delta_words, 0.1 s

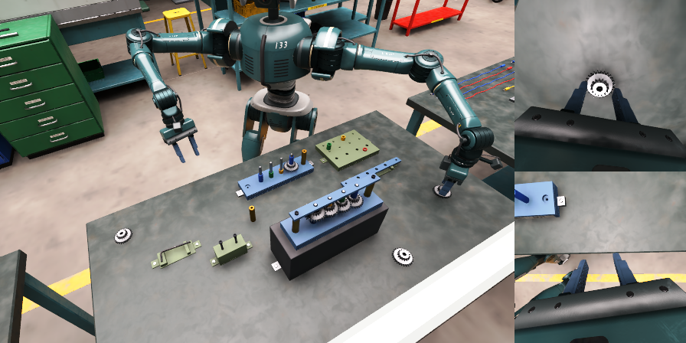R -280 661 730, 20 94 -27, -79 0 -61, 46. L 591 747 616, 1 100 1, -56 1 -83, 46. Base. Camera 779, -4 72 69, 100 6 0

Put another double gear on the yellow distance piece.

R right 0 L down 9 B500500500
